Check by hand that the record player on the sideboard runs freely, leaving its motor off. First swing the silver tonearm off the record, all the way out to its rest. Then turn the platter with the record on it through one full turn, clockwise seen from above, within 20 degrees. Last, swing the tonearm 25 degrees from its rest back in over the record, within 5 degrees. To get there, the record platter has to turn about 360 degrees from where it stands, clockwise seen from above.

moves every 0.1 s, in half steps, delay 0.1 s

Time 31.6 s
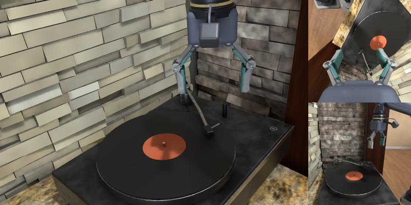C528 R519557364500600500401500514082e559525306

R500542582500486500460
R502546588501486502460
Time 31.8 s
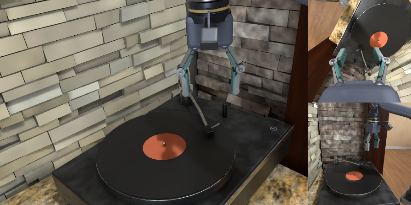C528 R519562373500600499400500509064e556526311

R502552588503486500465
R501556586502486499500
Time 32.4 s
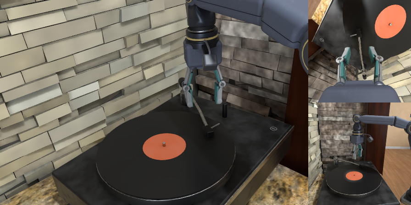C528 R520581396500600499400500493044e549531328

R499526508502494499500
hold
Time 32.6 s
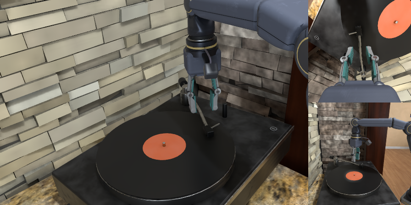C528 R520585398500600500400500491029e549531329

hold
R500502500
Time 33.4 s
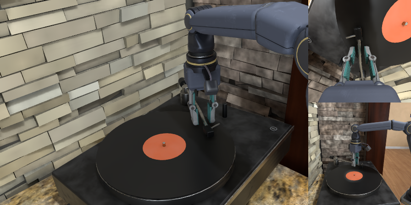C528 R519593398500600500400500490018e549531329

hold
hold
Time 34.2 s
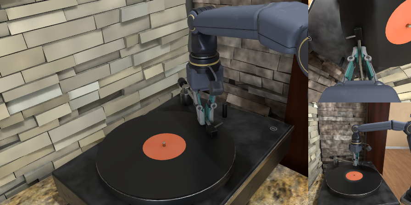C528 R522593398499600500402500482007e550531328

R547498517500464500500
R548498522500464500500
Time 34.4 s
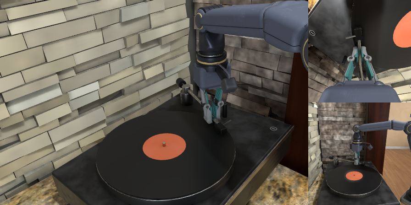C528 R528593400500600500405500469007e552531329

R548498525502464499500
R544498527502464499500
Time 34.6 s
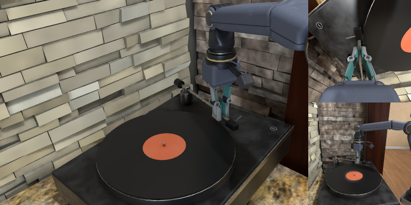C528 R533593402499600500410499456007e553531330

R539498526500468500500
R532498524500472500500
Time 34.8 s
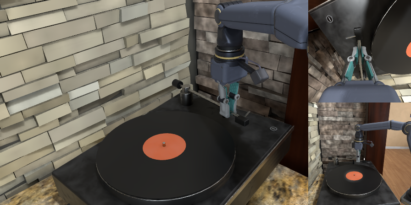C528 R538593405499600500417499445007e554532333

R523498518502480499500
R513500511500490497500
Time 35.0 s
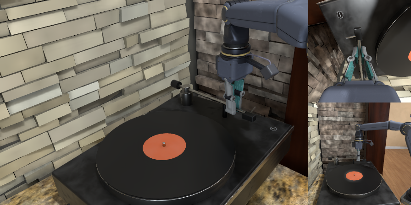C528 R541593408499600500423499437007e555533334

R506500505499496498500
hold
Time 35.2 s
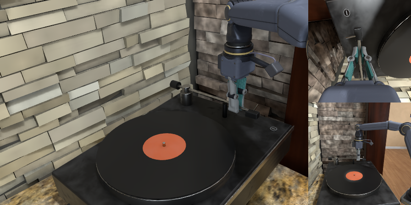C528 R542593408500600500425499434007e555533335

R504498502502500499497
hold
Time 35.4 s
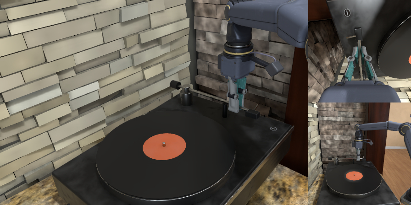C528 R542593408499600499425499434007e555533335

R504498502502500499507
hold
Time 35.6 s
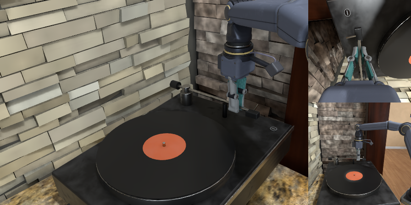C528 R542593408499600500425499434007e555533335

hold
hold
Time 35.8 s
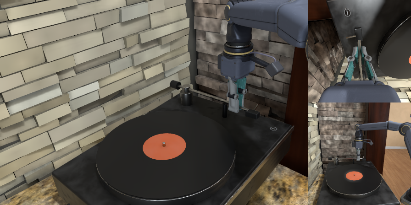C528 R542593408499600500425499434007e555533335

hold
hold
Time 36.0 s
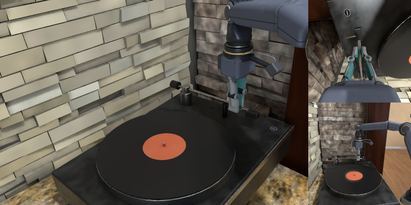C528 R542593408499600500425499434007e555533335

hold
R504500502502500499522
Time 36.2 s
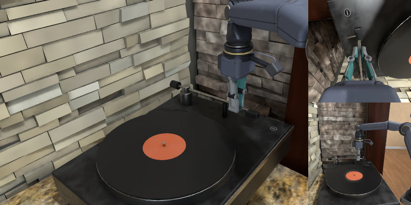C528 R542593408499600500425499434007e555533335

hold
R500500500
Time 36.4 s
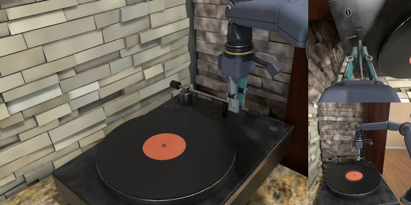C528 R542593409500600500425500434018e555533335

hold
hold
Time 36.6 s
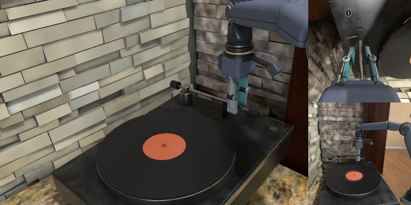C528 R542593409500600500425500434029e555533335

hold
R496492498
R492476496
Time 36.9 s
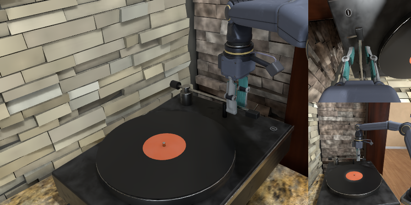C528 R542592409500600500425500434029e555533335

R476464488
R450458475503500500500
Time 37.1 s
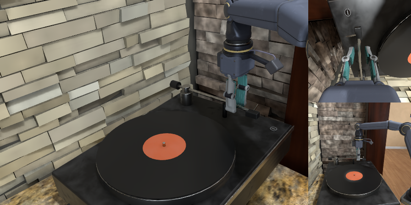C528 R541589408500600501425500434029e554532334

R428466463507500500470
R419482457509502499500
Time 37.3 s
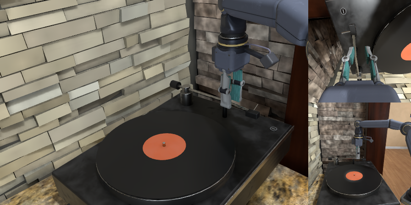C528 R534585405500600502425501434029e553531330

R417498457510502500500
R415508458510500500500
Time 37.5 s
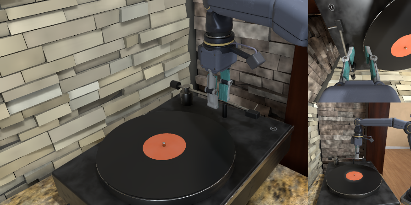C528 R525583400501600506424505435029e552530326

R418518459510500500500
R423526462512500499500
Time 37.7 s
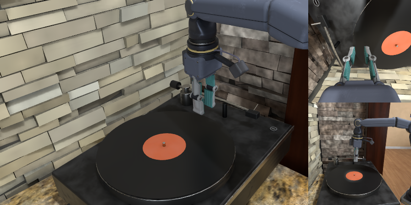C528 R516585395501599510425507435018e550529323

R435532468510500500500
R452538475508500501500
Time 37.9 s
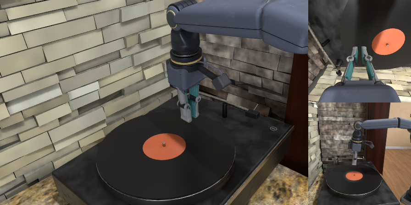C528 R507588391502599515425511435001e549529321

R472534486
R488526494
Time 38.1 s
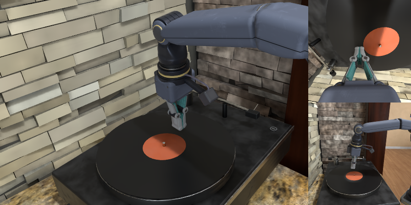C528 R503592389501599517424512436000e548529321

R496516498
hold
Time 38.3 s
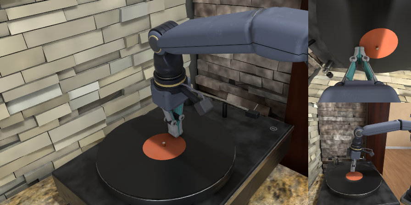C528 R502594389501598518424512436000e548529321

hold
R501506494
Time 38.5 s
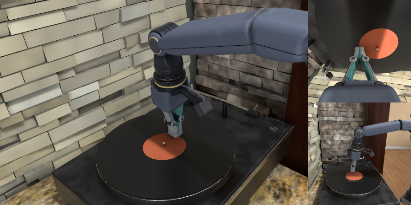C528 R502594389501598518424512436000e548529321

R503504490
R510504483
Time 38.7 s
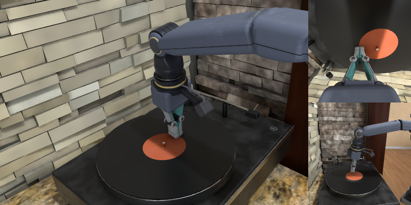C528 R502594388501598518424512436000e549529320

R511504475
R510506463
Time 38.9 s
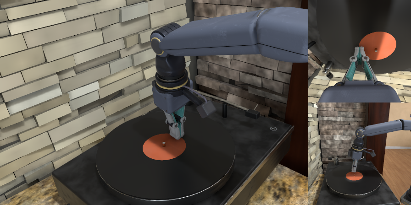C528 R504594385501598518424512436000e550528318

R505506456
R496506454
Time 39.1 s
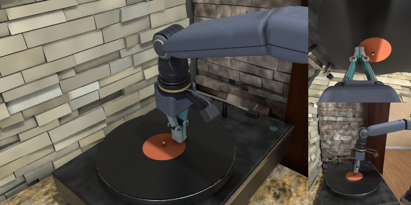C528 R504594381501598518424512436000e552527315

R485506456
R475506462
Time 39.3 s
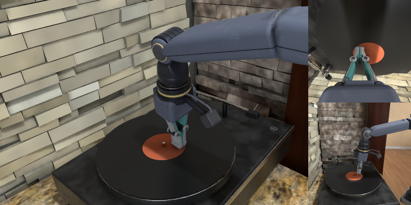C528 R502594376501598518424512436000e553527312

R466506468
R459506478
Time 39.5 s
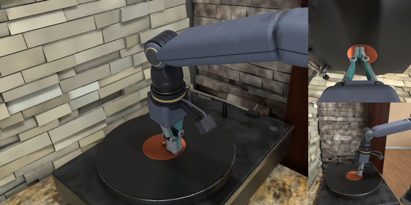C528 R499594373501598518424512436000e552527312

R456506487
R454506499
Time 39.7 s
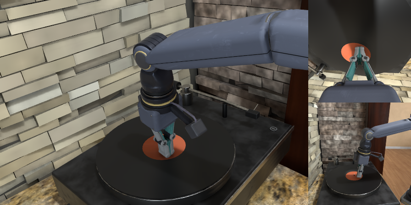C528 R494594371501598518424512436000e550527314

R455506510
R459506522
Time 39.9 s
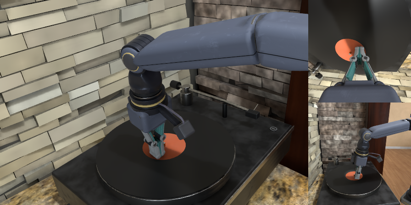C528 R489594372501598517424512436000e547528317

R465506533
R475506540
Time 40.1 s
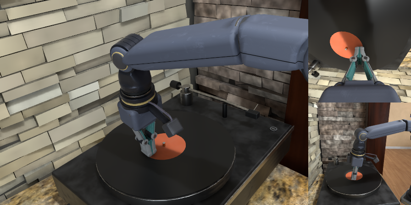C528 R485594376501599517424512436000e544530321

R487506547
R501506549
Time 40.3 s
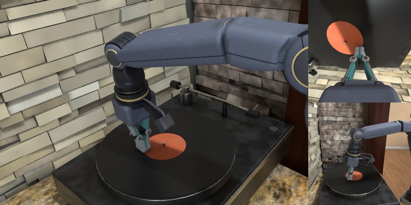C528 R483594380501599517424512436000e541531324

R511506549
R523506545
